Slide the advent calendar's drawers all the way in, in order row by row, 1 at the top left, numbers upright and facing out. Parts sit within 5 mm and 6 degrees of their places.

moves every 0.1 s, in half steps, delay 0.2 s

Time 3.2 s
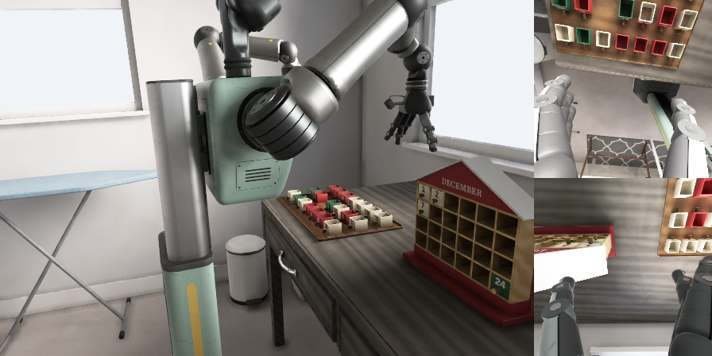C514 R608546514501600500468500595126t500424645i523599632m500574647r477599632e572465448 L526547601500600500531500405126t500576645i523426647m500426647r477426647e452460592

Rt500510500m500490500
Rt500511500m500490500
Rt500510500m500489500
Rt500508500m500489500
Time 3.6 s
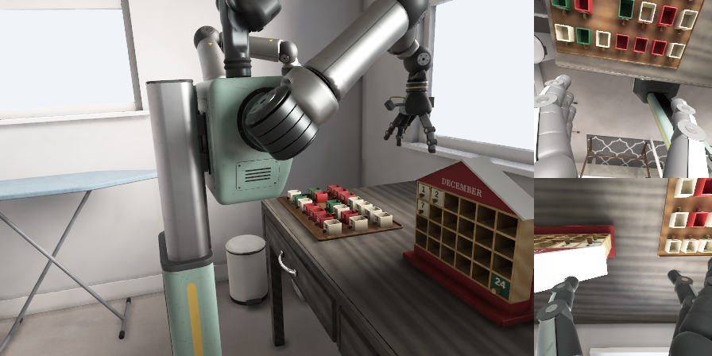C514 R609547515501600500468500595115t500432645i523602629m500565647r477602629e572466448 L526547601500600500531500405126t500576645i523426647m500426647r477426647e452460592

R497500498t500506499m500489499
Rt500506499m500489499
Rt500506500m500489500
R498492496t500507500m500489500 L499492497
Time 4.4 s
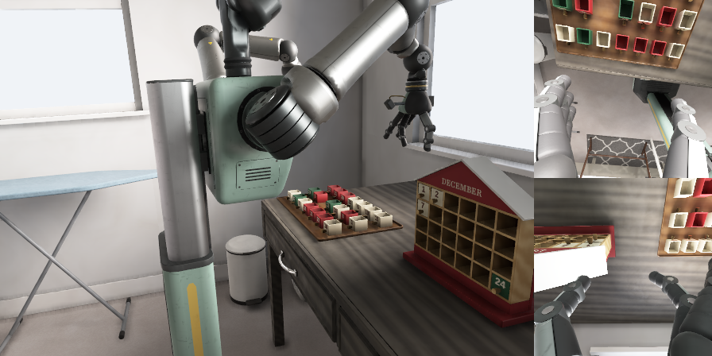C514 R608545515501600500468500595073t500448645i523602629m500539646r477602629e572462448 L526544601500600500532500405126t500576645i523426647m500426647r477426647e452456592

R499452497t500509500m500488500e498460506 L499452497e506456499
R499460497t500509500m500495500e501462506 L498458496e506460502
R498460499t500510500m500495500e501462506 L499458497e505458503
R497464498t500511500e503464502 L499466497e505462506
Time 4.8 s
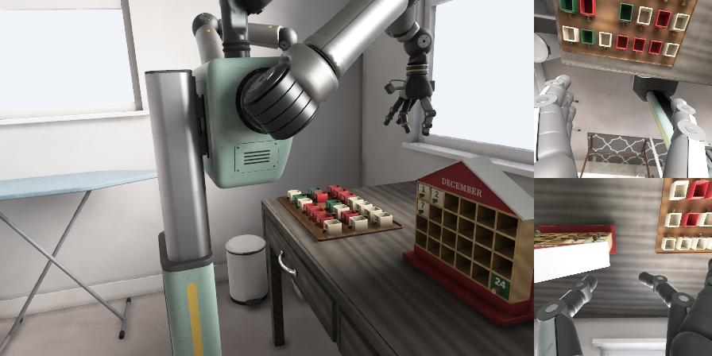C514 R608534514501600500468500595050t500458645i523602629m500526647r477602629e572452448 L526534601500600500532500405126t500576645i523426647m500426647r477426647e452446591

R498480496t500512499m500498500e503478502 L497482498e505476506
hold
Rt500507498i500498502m500489497r500498502
Rt500501500i500501500m500499500r500501500
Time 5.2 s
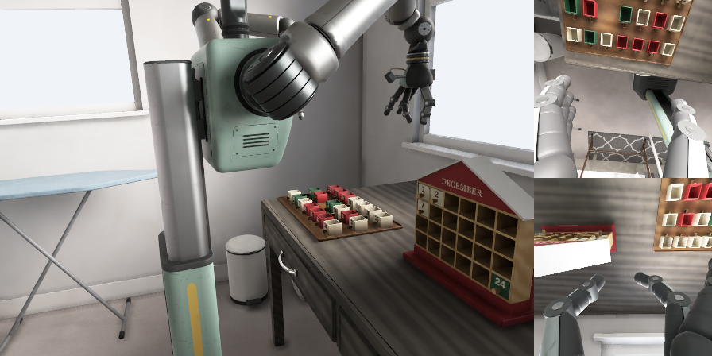C514 R608528515501600500468500595036t500469645i523602629m500523646r477602629e572447448 L526528601500600500531500405126t500576645i523426647m500426647r477426647e452441592

Rt500503500m500501500
Rt500504499i500499500m500498499r500499500 L498496496
Rt500499501i500499500m500503501r500499500 B501502504
Rt500502501 B502508512
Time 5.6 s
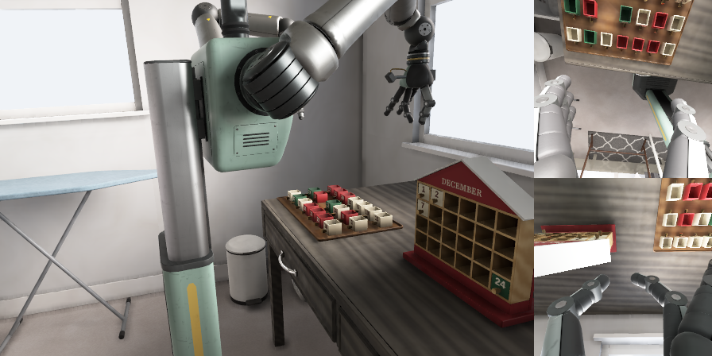C514 R609529515501600500468500595029t500473644i523603629m500520646r477603629e572447448 L526528601500600500531500405126t500576645i523426647m500426647r477426647e452441592

Rt500502500i500503498m500498500r500503498 B504516523
Rt500502500i500502498m500502500r500502498 B505524534
Ri500504496r500504496 B506532544
B507538553
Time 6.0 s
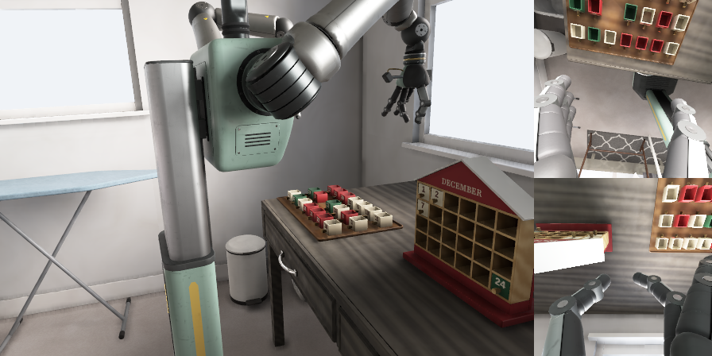C514 R607528521500600500465500594028t500475645i523599633m500521646r477599633e573447455 L522528605500600501535500406126t500576645i523426647m500426647r477426647e447441595

B508543560
B509547568
B509550572
B510554577
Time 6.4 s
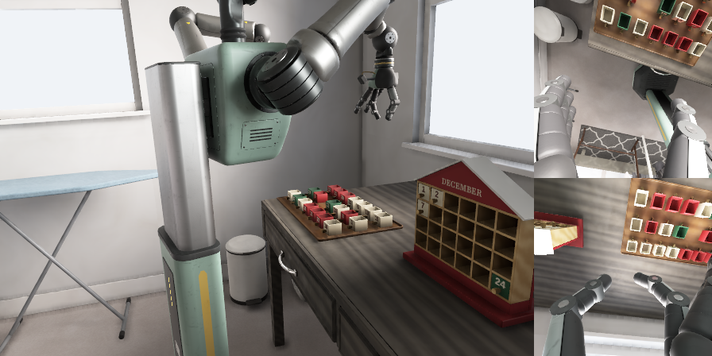C514 R592529564500600500449500586029t500476645i523602629m500522646r477602629e570447496 L493528631500600500551500414126t500576645i523426647m500426647r477426647e418441608

B510555579
B509555579
B509555578
B509553575
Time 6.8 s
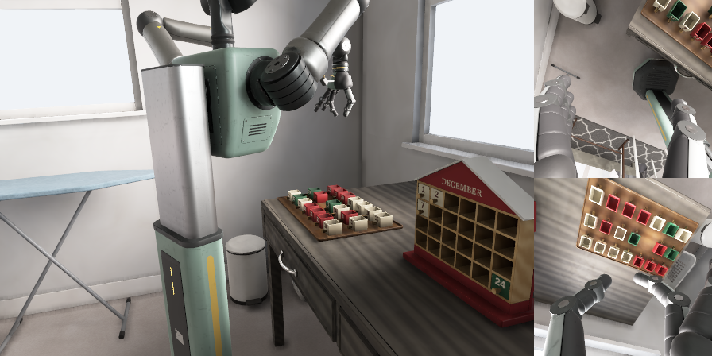C514 R563529613501600500430500572029t500476645i523603629m500522646r477603629e556447542 L451528654500600500570500428126t500576645i523426647m500426647r477426647e383441614

B509549571
B508545565
B508539557
B507534549
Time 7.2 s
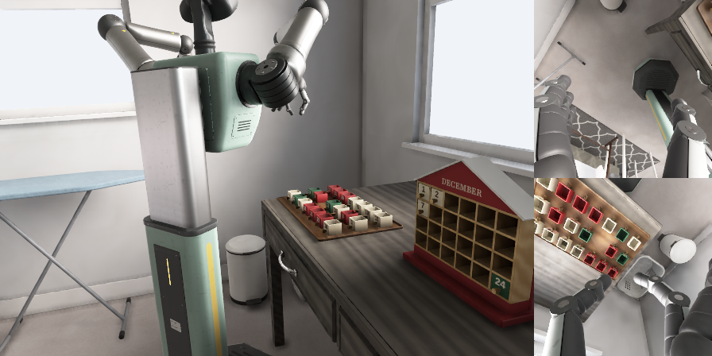C514 R523528651501600500416501554029t500476645i523603629m500522646r477603629e535447580 L405528667501600500584500446126t500576645i523426647m500426647r477426647e349441613

B506528540
B505521530
B503513519
B501505508
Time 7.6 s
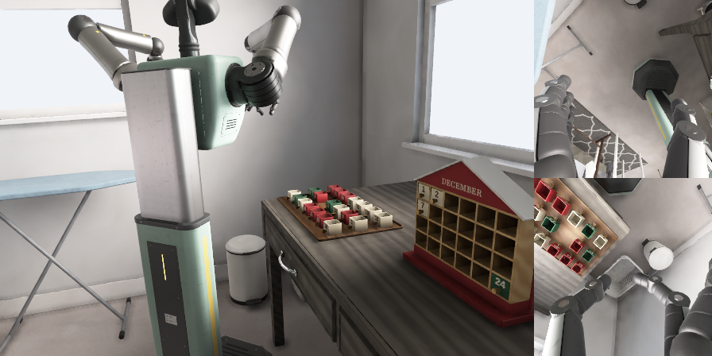C514 R498528669501600500410501543029t500476645i523603629m500522646r477603629e522447596 L379528669500600500590500457126t500576645i523426647m500426647r477426647e334441610

hold
hold
hold
hold
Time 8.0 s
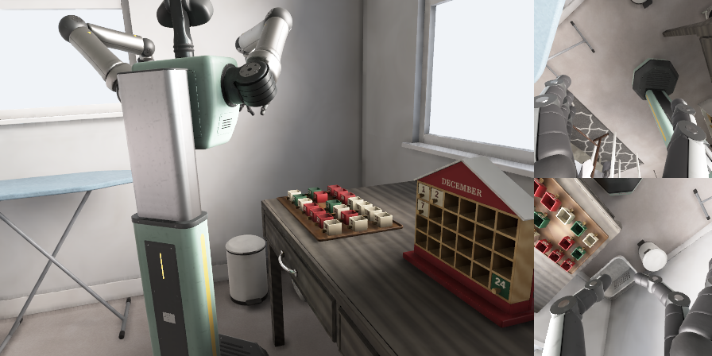C514 R492528673501600500408500540029t500476645i523603629m500522646r477603629e517447601 L372528669500600500592500460126t500576645i523426647m500426647r477426647e329441608

hold
hold
hold
hold
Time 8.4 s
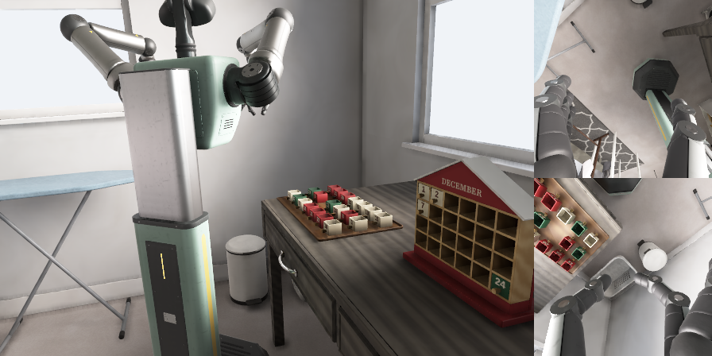C514 R491529673501600500408500540029t500476645i523603629m500522646r477603629e517447601 L372528670500600500592500460126t500576645i523426647m500426647r477426647e329441608

R511522488503510499500
R514548483504518498500
R519568479505526496500
R522580474505532496500
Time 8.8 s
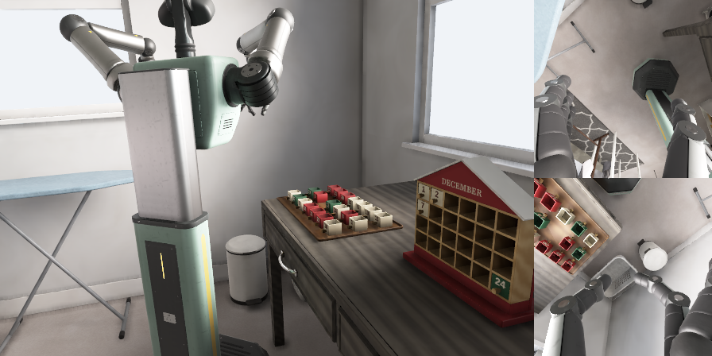C514 R492530672501600501409500542029t500476645i523603629m500522646r477603629e519448601 L372528669500600500592500460126t500576645i523426647m500426647r477426647e329441608

R524584473506532495500
R526586472506534495500e537540506
R525588471506534495500
R524586473506534495500
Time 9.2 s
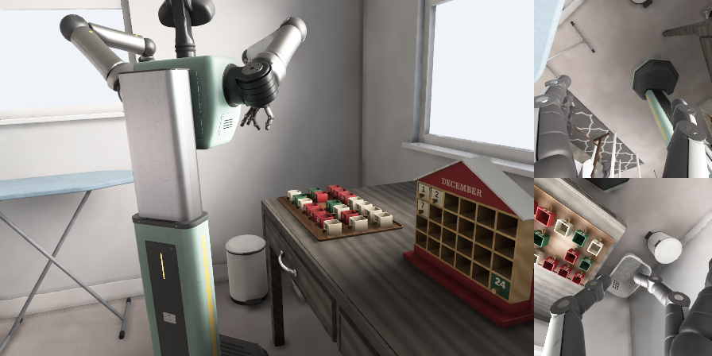C514 R497550668505600505423501564029t500476645i523603629m500522646r477603629e532458603 L372528670500600500592500460126t500576645i523426647m500426647r477426647e329441608

R524588473506534495500
R525586474505534493500
R525586474503532492500e508548517
R524584473503532492500e503546517
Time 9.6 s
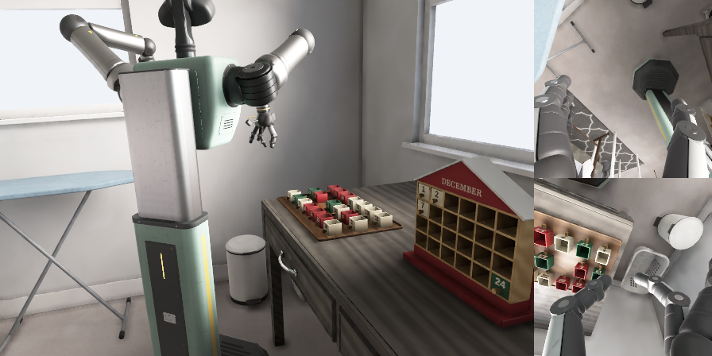C514 R503570662511599507442501582029t500476645i523603629m500522646r477603629e537469606 L372528669500600500592500460126t500576645i523426647m500426647r477426647e329441608

R522582474505532493500e504550515
R521574476505528493500
R516556480502522494500
R512540486501516496500
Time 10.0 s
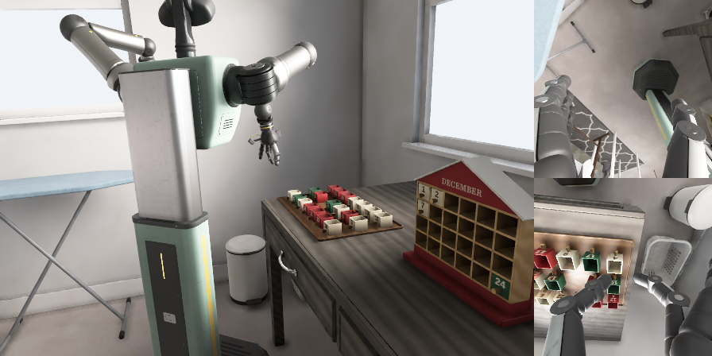C514 R508588657518598505464501593029t500476645i523603629m500522646r477603629e538480609 L372528669500600500592500460126t500576645i523426647m500426647r477426647e329441608

R507522493501510498500
hold
hold
hold
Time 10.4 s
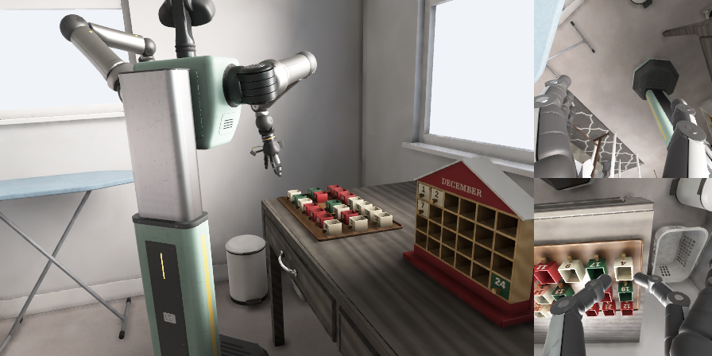C514 R510596655521598504474502597029t500476645i523603629m500522646r477603629e538484610 L372528669500600500592500460126t500576645i523426647m500426647r477426647e329441608

hold
hold
R501496496
hold
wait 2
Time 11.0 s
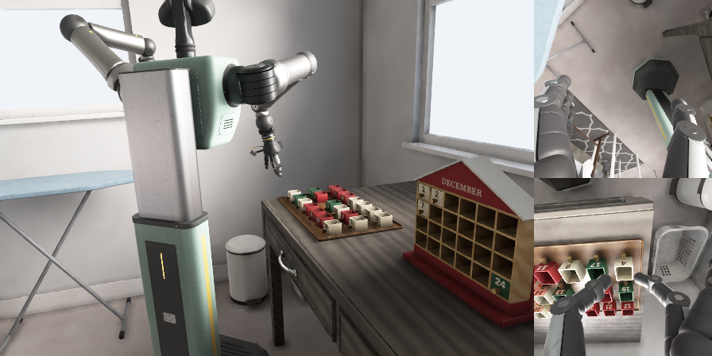C514 R510596655521598504474502597029t500476645i523603629m500522646r477603629e538484610 L372528669500600500592500460126t500576645i523426647m500426647r477426647e329441608

R513524499
R523550501
R529566503
R531568504e513560499
R526560501e518566495
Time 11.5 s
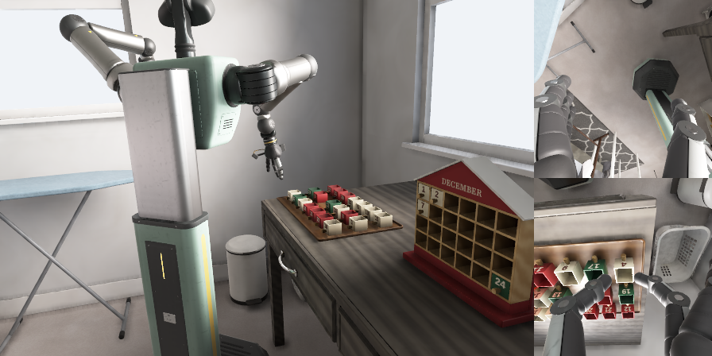C514 R513603655521598504474502597029t500476645i523603629m500522646r477603629e539490610 L372528669500600500592500460126t500576645i523426647m500426647r477426647e329441608

R520544499e515558493
R513522499
hold
hold
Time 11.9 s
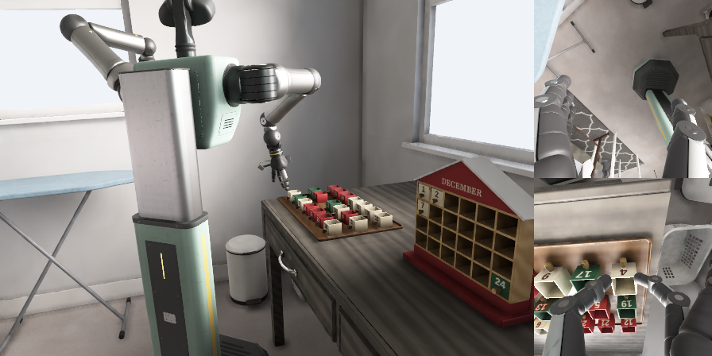C514 R519615656521598503474502597029t500476645i523603629m500522646r477603629e542501609 L372528669500600500592500460126t500576645i523426647m500426647r477426647e329441608

hold
R501526498
R504550501499502502500
R506548499
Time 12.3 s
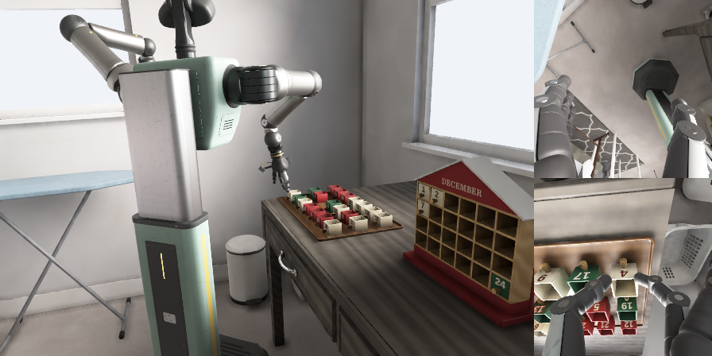C514 R519615657521598504474501597029t500476645i523603629m500522646r477603629e542503609 L372528669500600500592500460126t500576645i523426647m500426647r477426647e329441608

R507534500
R504522498
R502516497
Re498512499
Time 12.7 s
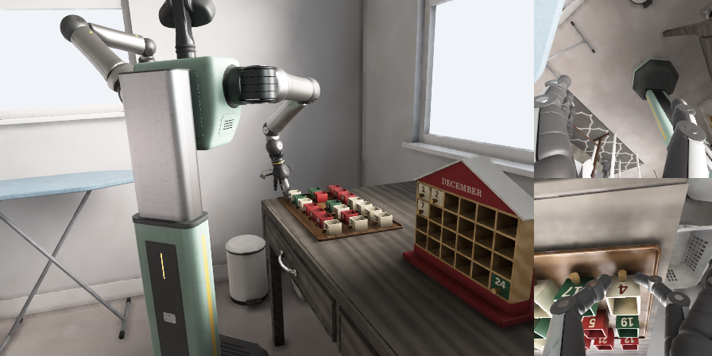C514 R520625657520598503475502597029t500476645i523603629m500522646r477603629e540509610 L372528670500600500592500460126t500576645i523426647m500426647r477426647e329441608

hold
R502502497m500501501
hold
hold
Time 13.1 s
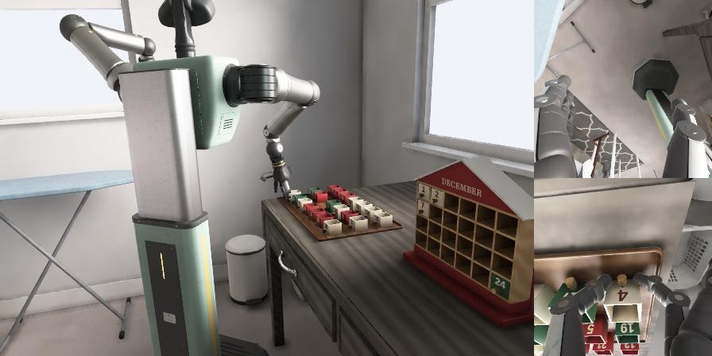C514 R520626657520598503475502597028t500476645i523603629m500522646r477603629e540510610 L372528669500600500592500460126t500576645i523426647m500426647r477426647e329441608

R503504495
R503508495501500498500m500502501
Rm500502502
hold
Rm500503502
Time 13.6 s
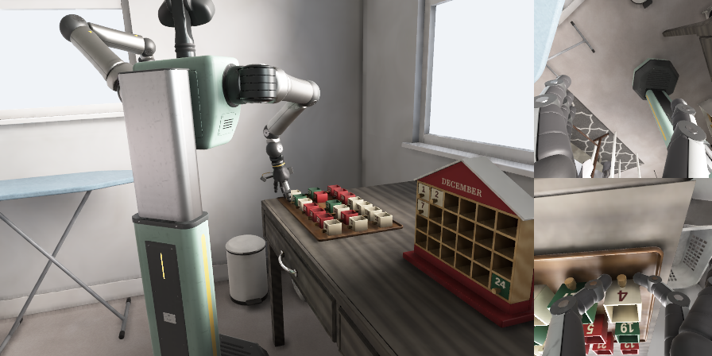C514 R520626657521598504475501597028t500476644i523603629m500522646r477603629e541510610 L372528669500600500592500460126t500576645i523426647m500426647r477426647e329441608

Rt500500501
Rt500501500m500500501
R505504496497500501500t500504501m500496501
R505502496t500505500
hold
Rt500505500m500495500
